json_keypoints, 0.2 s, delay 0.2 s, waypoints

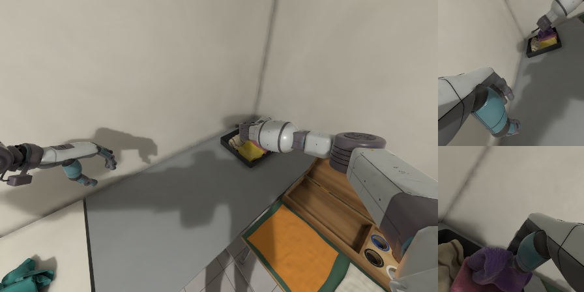R 886 -463 939, 29 -53 -80, 37 -71 60, 2, tips 14 46 153, 27 65 154, 5 71 156. L 542 337 1099, 7 -4 -100, -84 53 -8, 49, tips 21 -23 153, 30 -92 155, 6 -92 154. Base. Head -10 42. Camera 157 -14 1514, 73 -13 -67, -17 -98 0
{"right": {"points": [851.6, -399.7, 1034.4, 881.9, -455.6, 932.1, 889.8, -470.8, 945.0], "thumb": [13.8, 46.1, 152.6], "index": [26.9, 65.1, 154.1], "middle": [4.9, 71.0, 155.7]}, "left": {"points": [532.6, 341.9, 1219.0, 512.7, 355.4, 1096.6, 570.4, 318.8, 1102.3], "thumb": [21.2, -23.3, 153.3], "index": [29.9, -92.4, 154.7], "middle": [5.9, -92.1, 154.2]}, "base": [0.0, 0.0, 0.000], "head": [-0.175, 0.734]}

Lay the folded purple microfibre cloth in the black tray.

{"right": {"points": [846.4, -389.7, 1023.2, 876.6, -446.0, 921.2, 884.1, -460.6, 933.5], "thumb": [25.5, 81.0, 137.9], "index": [28.9, 44.2, 144.2], "middle": [6.9, 56.8, 148.5]}, "left": {"points": [532.8, 342.0, 1218.7, 512.7, 355.6, 1096.3, 570.7, 318.8, 1102.1], "thumb": [20.9, -23.7, 153.4], "index": [29.8, -93.1, 155.1], "middle": [5.7, -92.8, 154.4]}, "base": [-0.9, -0.1, 0.000], "head": [-0.176, 0.735]}
